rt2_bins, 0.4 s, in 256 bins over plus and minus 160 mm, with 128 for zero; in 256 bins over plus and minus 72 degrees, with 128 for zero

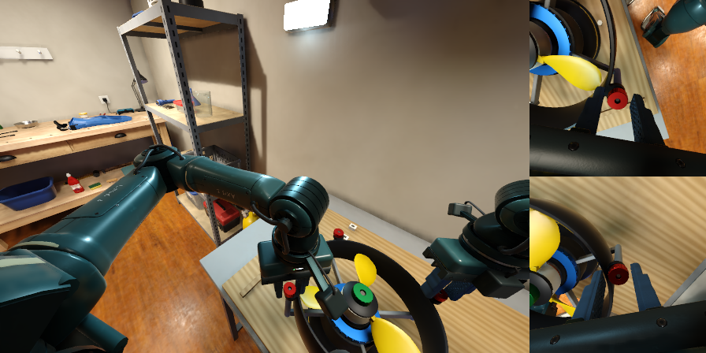R 383 -221 226, -1 3 -100, 27 -96 -3, 33. L 289 47 224, 0 -2 -100, -49 87 -2, 33. Base. Camera 113 32 587, 79 30 -54, 35 -94 0

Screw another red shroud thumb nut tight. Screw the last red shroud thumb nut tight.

0 128 128 128 127 126 213 179 128 128 128 128 129 213 178 128 128 128
